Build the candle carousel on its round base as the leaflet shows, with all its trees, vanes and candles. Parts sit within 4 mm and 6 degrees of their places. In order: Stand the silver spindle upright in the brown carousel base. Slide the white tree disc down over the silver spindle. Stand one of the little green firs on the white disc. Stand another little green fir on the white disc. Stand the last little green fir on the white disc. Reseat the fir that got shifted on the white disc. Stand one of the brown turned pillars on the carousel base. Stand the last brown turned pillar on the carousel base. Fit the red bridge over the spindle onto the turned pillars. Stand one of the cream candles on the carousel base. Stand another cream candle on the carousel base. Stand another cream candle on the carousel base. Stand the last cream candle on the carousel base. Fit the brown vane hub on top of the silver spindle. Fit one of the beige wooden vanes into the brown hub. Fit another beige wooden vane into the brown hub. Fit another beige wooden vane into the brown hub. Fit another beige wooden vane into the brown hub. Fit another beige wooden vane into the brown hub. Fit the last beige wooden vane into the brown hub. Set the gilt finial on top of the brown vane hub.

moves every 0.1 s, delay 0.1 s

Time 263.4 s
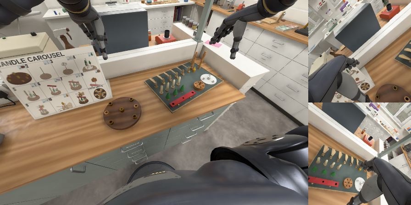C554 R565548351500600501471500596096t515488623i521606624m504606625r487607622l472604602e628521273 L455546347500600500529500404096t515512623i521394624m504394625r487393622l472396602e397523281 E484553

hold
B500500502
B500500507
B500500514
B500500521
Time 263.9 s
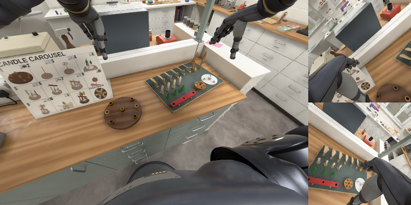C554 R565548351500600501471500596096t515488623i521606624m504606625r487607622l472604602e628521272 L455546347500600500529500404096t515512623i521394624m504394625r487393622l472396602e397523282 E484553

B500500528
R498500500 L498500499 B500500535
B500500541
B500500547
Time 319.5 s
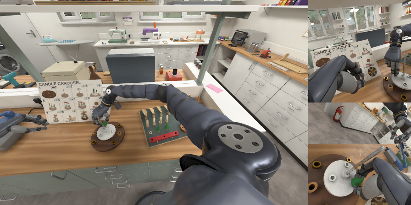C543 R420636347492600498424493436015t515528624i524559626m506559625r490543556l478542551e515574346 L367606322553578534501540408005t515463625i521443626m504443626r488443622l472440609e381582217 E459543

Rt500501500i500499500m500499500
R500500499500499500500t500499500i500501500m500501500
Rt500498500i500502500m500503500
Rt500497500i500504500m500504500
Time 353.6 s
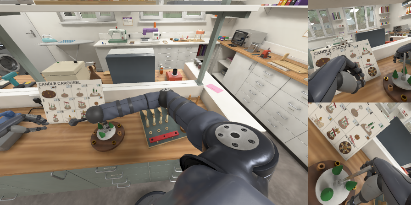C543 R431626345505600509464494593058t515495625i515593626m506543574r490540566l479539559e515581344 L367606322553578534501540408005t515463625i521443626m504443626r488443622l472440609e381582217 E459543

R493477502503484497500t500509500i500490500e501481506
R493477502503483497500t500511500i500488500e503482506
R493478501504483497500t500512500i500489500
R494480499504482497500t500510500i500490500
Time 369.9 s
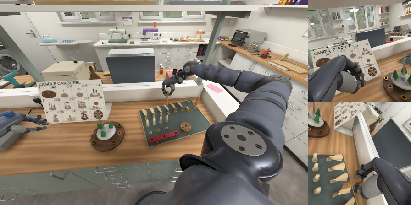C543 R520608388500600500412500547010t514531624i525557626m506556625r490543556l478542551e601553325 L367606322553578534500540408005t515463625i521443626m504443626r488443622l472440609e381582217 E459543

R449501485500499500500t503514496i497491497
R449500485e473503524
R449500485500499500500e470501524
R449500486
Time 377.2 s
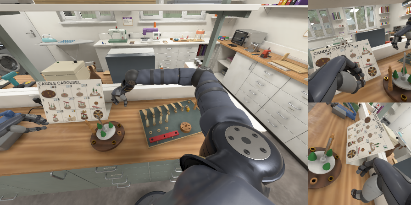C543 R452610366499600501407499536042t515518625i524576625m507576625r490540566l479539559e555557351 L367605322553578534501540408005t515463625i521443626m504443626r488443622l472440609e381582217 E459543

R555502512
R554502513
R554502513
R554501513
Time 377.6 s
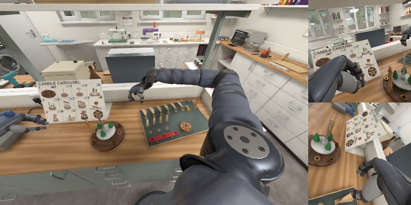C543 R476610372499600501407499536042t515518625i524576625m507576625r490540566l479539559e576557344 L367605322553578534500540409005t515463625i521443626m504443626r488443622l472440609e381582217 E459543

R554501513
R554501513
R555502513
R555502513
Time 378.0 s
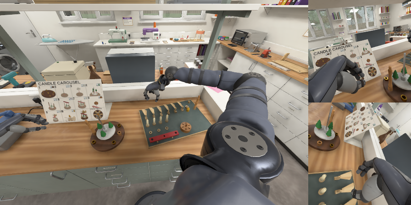C543 R500611378499600501407499536042t515518625i524576625m507576625r490540566l479539559e593555333 L367605322553578534501540409005t515463625i521443626m504443626r488443622l472440609e381582217 E459543

R554501513
R554501514
R555502514
R555502513
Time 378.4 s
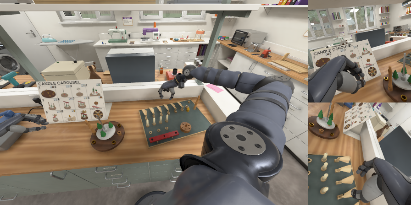C543 R523611384499600501407499537042t515518625i524576625m507576625r490540566l479539559e603553322 L367605322553578534501540409005t515463625i521443626m504443626r488443622l472440609e381582217 E459543

R554502513
R554502513
R555502513500499499500
R555501513
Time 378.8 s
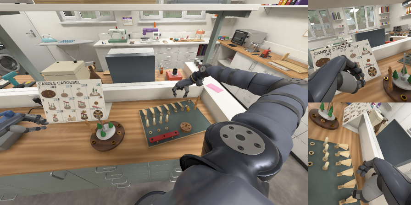C543 R547612389500600500407499536042t515518625i524576625m507576625r490540566l479539559e608551315 L367605322553578534501540409005t515463625i521443626m504443626r488443622l472440609e381582217 E459543

R554501513e503504498
R554502513
R551502513
R540505510
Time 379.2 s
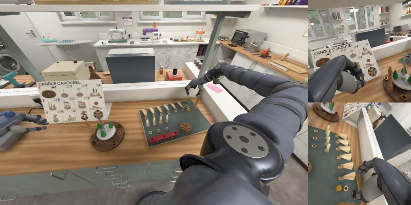C543 R571613395500600500407500536042t515518625i524576625m507576625r490540566l479539559e609552314 L367606322553578534500540409005t515463625i521443626m504443626r488443622l472440609e381582217 E459543

R526507506
R513505503
R504502501
hold
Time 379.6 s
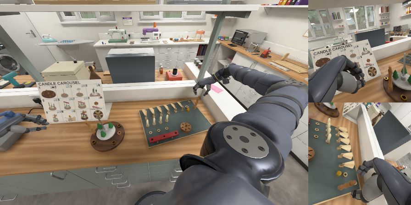C543 R584616398500600500407500536042t515518625i524576625m507576625r490540566l479539559e608553316 L367606322553578534501540408005t515463625i521443626m504443626r488443622l472440609e381582217 E459543

hold
R499509500t500506500i500496500m500496500
R499517500m500495500
R499520500t500506500i500495500m500495500
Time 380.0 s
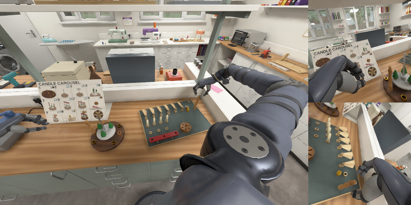C543 R584617398501600500407500536041t515519625i524575625m507575625r490540566l479539559e608553316 L367606322553578534501540409005t515463625i521443626m504443626r488443622l472440609e381582217 E459543

R500518500t500505500i500496500m500495500
R500514500t500505500i500496500m500495500
R500509500t500505500i500496500m500495500
Rt500505500i500496500m500495500
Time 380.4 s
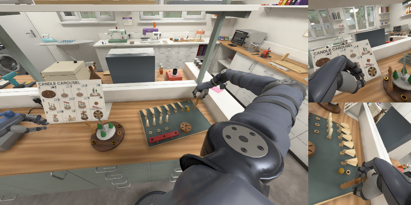C543 R583625398501600500407500536027t515526625i524569625m507568625r490540566l479539559e606554318 L367606322553578534501540408005t515463625i521443626m504443626r488443622l472440609e381582217 E459543

Rt500505500i500496500m500495500
Rt500505500i500496500m500495500
Rt500505500i500496500m500495500
Rt500505500i500495500m500495500
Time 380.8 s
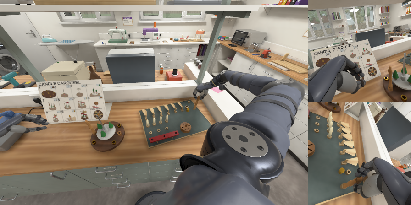C543 R583626398501600500407500536015t515532625i524564625m507562625r490540566l479539559e606554318 L367606322553578534501540408005t515463625i521443626m504443626r488443622l472440609e381582217 E459543

Rt500502499i500499500m500499499
Rt500508497i499498499m499497498r500500499
Rt501515495i499495498m499494497r500500497l500500497
Rt502519493i498492497m499492496l501500497
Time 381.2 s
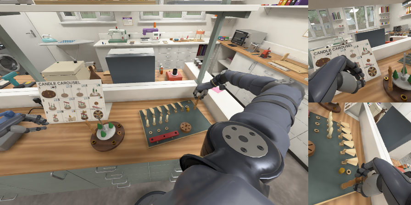C543 R583626398501600500407500536012t515534625i524563625m507560625r490540566l479539559e606554318 L367606322553578534501540408005t515463625i521443626m504443626r488443622l472440609e381582217 E459543

Rt502517494r500500497
R500498499i498491497r500500497l501501498
R500495499m500493497l500500498
R500489500r500500497l500500498
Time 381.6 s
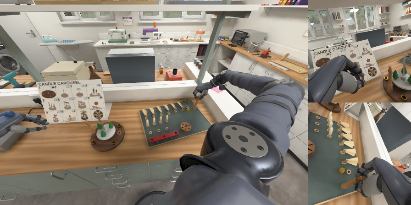C543 R583626398501600500407500536010t515536624i524563625m506559625r490540562l479540556e606554318 L367606322553578534501540408005t515463625i521443626m504443626r488443622l472440609e381582217 E459543

R499484500r500500497l500500498
R500481499
R500481499r500501498l500501498
R500487500
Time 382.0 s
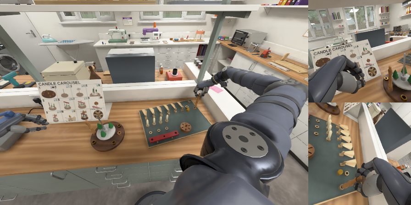C543 R583620398501600500407500536010t515536624i524563625m506559625r490540559l479540553e607553317 L367606322553578534501540408005t515463625i521443626m504443626r488443622l472440609e381582217 E459543

hold
Rt501516494r499501499l500501499
hold
R499499499
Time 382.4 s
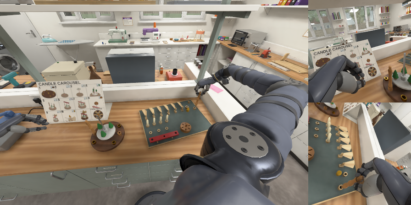C543 R583616398501600500407500536010t515536624i524563625m506559625r490541557l479541552e608553316 L367606322553578534501540408005t515463625i521443626m504443626r488443622l472440609e381582217 E459543

R494490497r500501499l500500499
R487482494500500501500
R472484487
R459490481
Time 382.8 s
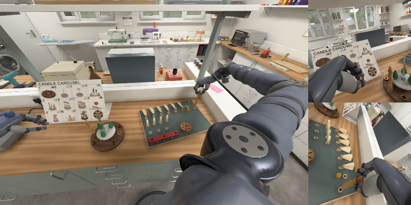C543 R581613397500600500407500536010t515536624i524563625m506559625r490542556l478542551e609552314 L367606322553578534500540408005t515463625i521443626m504443626r488443622l472440609e381582217 E459543

R452493479499500500500e507500489
R450493479
R450493479500501501500
R451494478
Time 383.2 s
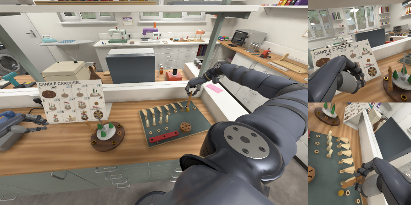C543 R561609389500600500407500536010t515536624i524563625m506559625r490542556l478542551e612552310 L367606322553578534500540409005t515463625i521443626m504443626r488443622l472440609e381582217 E459543

R451494478
R451493478t500515495i499490497r500501499
R451493479
R451494479499500501500
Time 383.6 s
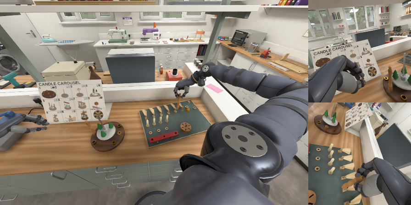C543 R540607379500600500407499537010t515536624i524563625m506559625r490542556l478542551e611550311 L367606322553578534500540408005t515463625i521443626m504443626r488443622l472440609e381582218 E459543

R451494479
R451493479
R451493479500501501500
R451494478
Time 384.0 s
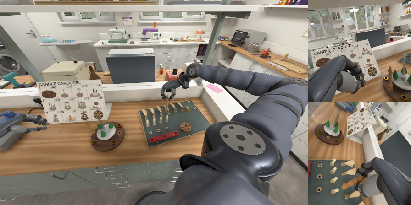C543 R518604370499600500407499536009t514536624i525562625m506559625r490543556l478542551e607551318 L367606322553578534500540408005t515463625i521443626m504443626r488443622l472440609e381582217 E459543

R451494478t503515495
R451493479
R451494479
R451494479
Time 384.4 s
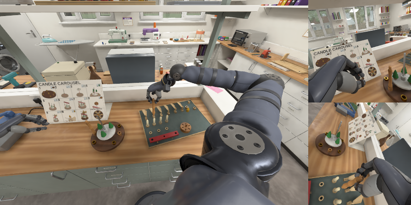C543 R497601361498600500407499537009t514536624i525562625m506559625r490543556l478542551e597554329 L367606322553578534500540408005t515463625i521443626m504443626r488443622l472440609e381582217 E459543

R451493479500501501500e460504530
R451493479
R451494478
R452499478
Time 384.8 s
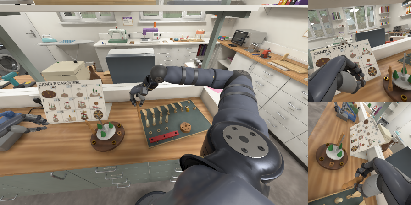C543 R476598351497600500407498538009t514536624i525562625m506559625r490543556l478542551e580556342 L367606322553578534501540408005t515463625i521443626m504443626r488443622l472440609e381582217 E459543

R454508480
R456519481
R461529483500501501500e458513509
R468535486
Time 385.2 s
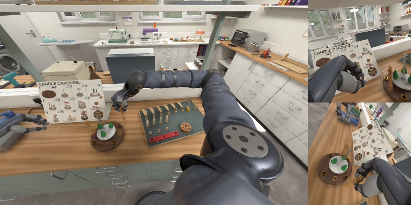C543 R456601342497600499408498538009t514536624i525562625m506559625r490543556l478542551e559560350 L367606322553578534501540408005t515463625i521443626m504443626r488443622l472440609e381582217 E459543

R480532491
R492524495
R499513499t503516495i497490497m500494498
hold
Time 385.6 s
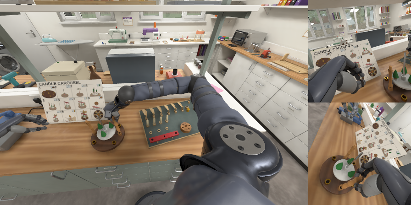C543 R446614338497600499408498539009t514536624i525562625m506559625r490543556l478542551e548566351 L367606322553578534501540408005t515463625i521443626m504443626r488443622l472440609e381582217 E459543

hold
hold
hold
R499502500501500500500
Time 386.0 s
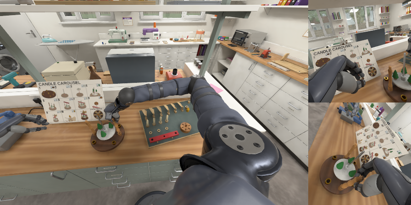C543 R446616338497600499408497539010t515536624i524563625m506559625r490543556l478542551e548567351 L367606322553578534501540408005t515463625i521443626m504443626r488443622l472440609e381582217 E459543

R499504500
R499505500501500500500
R500506500
R500506500
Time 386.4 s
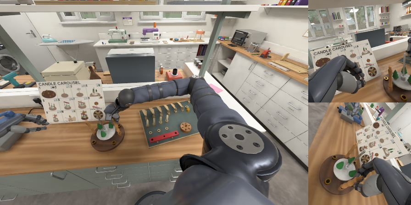C543 R445617338497600501408497539010t515536624i524563625m506559625r490543556l478542551e548567351 L367606322553578534501540408005t515463625i521443626m504443626r488443622l472440609e381582217 E459543

R501506500
R501505499
R500505500
R500506500
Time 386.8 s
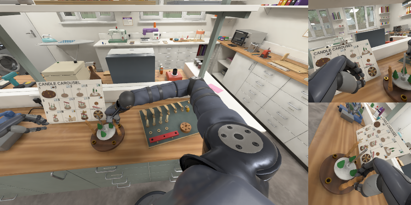C543 R445619338497600501408496539010t515536624i524563625m506559625r490543556l478542551e548569351 L367606322553578534501540408005t515463625i521443626m504443626r488443622l472440609e381582217 E459543

R500506500
R500505500
R500504500
R500503500
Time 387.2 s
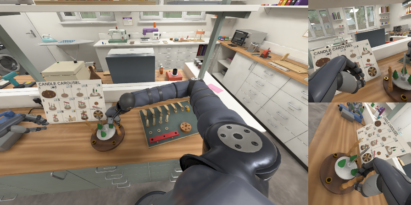C543 R445622338497600501408497539010t515536624i524563625m506559625r490543556l478542551e548570350 L367606322553578534501540408005t515463625i521443626m504443626r488443622l472440609e381582217 E459543

hold
hold
R500500500500499499500t501510497i499492498m500496499
R500500500500498499500t500502500i500498500m500499500
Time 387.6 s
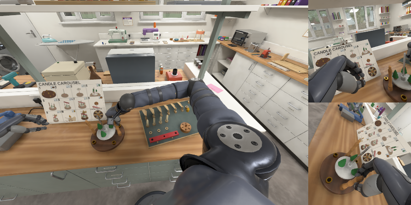C543 R445623338497600501408497539010t515536624i524563625m506559625r490543556l478542551e548570350 L367606322553578534501540409005t515463625i521443626m504443626r488443622l472440609e381582217 E459543

Rt500499500i500501500m500501500
Rt500498500i500503500m500503500
Rt500497500i499504500m500504500
Rt500494500i499505500m500506500r500500501l500500501
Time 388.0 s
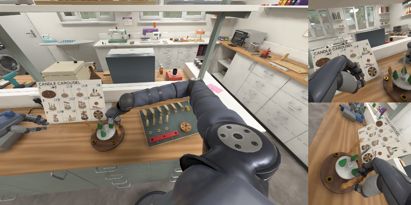C543 R445623338497600501407497537014t515533625i524565626m506561625r490543556l478542551e547570350 L367606322553578534501540408005t515463625i521443626m504443626r488443622l472440609e381582217 E459543

Rt500492500i500505500m500507500r500498504l500499504
Ri500502500r500497505l501497504
Ri500499500r500498506l500499504
Rl500500502
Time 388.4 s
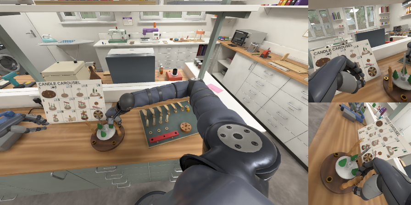C543 R445623338497600501407497537028t515526625i523570626m506568625r490540560l478539554e548570350 L367606322553578534501540408005t515463625i521443626m504443626r488443622l472440609e381582217 E459543

Rl501500502
Rr500500502l501500502
Rr500500502
Rr500500502l500500502
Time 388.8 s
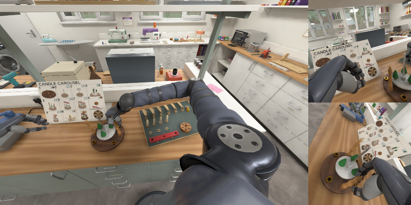C543 R445623338497600501407497537028t515525625i523568626m506569625r490540564l479540557e548570350 L367606322553578534501540408005t515463625i521443626m504443626r488443622l472440609e381582217 E459543

R500497498t500494500i500506500m500506500r500500502
R500490495500498500500t500486500i500514500m500513500
R500485490500494500500l500500501
R499489484500489500500
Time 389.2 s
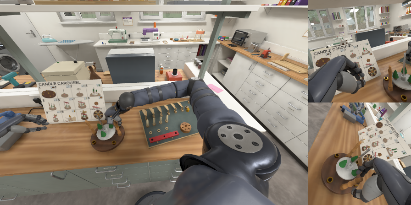C543 R445620337497600501406497535046t515517625i523578626m506577626r490540566l478539559e547569350 L367606322553578534501540408005t515463625i521443626m504443626r488443622l472440609e381582217 E459543

R499495480500484500500e499494501
R501499478500482500500e500493501
R503501480500482500500
R507502484500482500500
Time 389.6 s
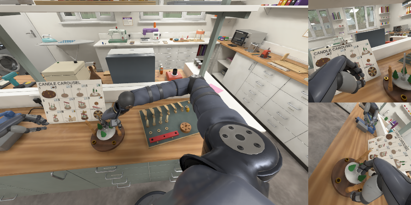C543 R445618328497600501401497512055t515511625i523582626m506581625r490540566l478539559e547567351 L367606322553578534501540408005t515463625i521443626m504443626r488443622l472440609e381582217 E459543

R512504489500482500500
R517506495500482500500
R521508499500482500500
R523508502500482500500
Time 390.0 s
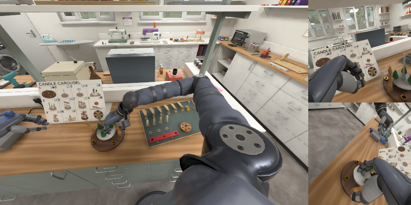C543 R451620324497600501401497485055t515511625i523582626m506581625r490540566l478540559e552566351 L367606322553578534501540409005t515463625i521443626m504443626r488443622l472440609e381582217 E459543

R524508504500482500500
R524508504500482500500
R524509504500482499500
R524509504500481499500
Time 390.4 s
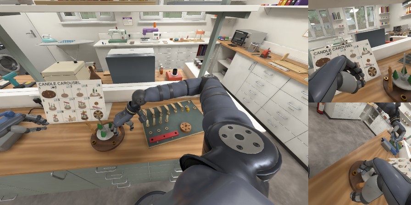C543 R462624326497600500409498460055t515511625i523582626m506581625r490540566l478540559e561565349 L367606322553578534501540409005t515463625i521443626m504443626r488443622l472440609e381582217 E459543

R524508504500481500500
R524508503500482500500
R524509503500482500500
R524509503500481500500
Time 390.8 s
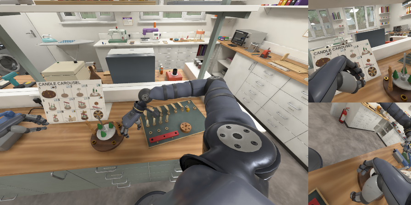C543 R472628327498600499423498436055t515511625i523582626m506581625r490540566l478540559e567566347 L367606322553578534501540408005t515463625i521443626m504443626r488443622l472440609e381582217 E459543

R524508504500482500500e506497498
R524508504500482499500e506498498
R524508504501482499500e505500498
R524509503501482500500
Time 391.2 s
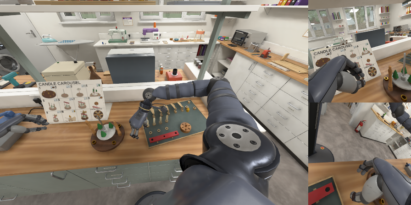C543 R483631329498600499443498418055t515511625i523582626m506581625r490540566l478540559e570566345 L367606322553578534501540408005t515463625i521443626m504443626r488443622l472440609e381582217 E459543

R524509504500482500500
R524509504500481499500
R524508503500482499500
R523508503501482500500
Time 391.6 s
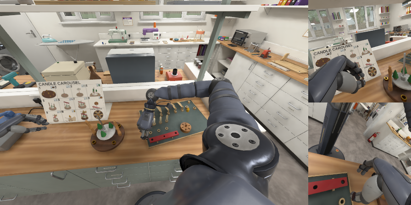C543 R493635331499600499468499405055t515511625i523582626m506581625r490540566l478540559e572566344 L367606322553578534500540408005t515463625i521443626m504443626r488443622l472440609e381582217 E459543

R524509503501482500500
R524509504500482499500
R524508504500482499500
R524508504500482499500
